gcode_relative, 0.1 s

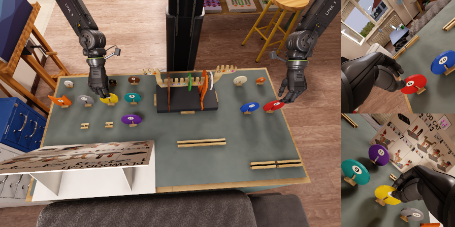R 527 -324 89, 10 1 -99, 99 8 10, 2, tips 13 33 104, 20 47 105, 6 48 105, -8 34 54, -18 32 49. L 539 361 117, 12 1 -99, -99 -8 -12, 15, tips 13 -25 105, 20 -53 105, 6 -53 105, -8 -33 55, -18 -33 50. Base. Camera 931 -64 710, -46 0 -89, -3 100 1

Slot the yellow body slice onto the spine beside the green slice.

T1 G91 G1 X-0.1 Y1.7 Z9.1 A0.0 B0.0 C1.5 S0.0
T1 M100 (middle) -0.3 -0.9 -0.7
T1 M100 (ring) 0.0 0.0 -0.9
T1 M100 (little) 0.5 0.0 -1.0
T2 G91 G1 X0.0 Y0.0 Z0.0 A0.0 B0.0 C0.0 S15.5
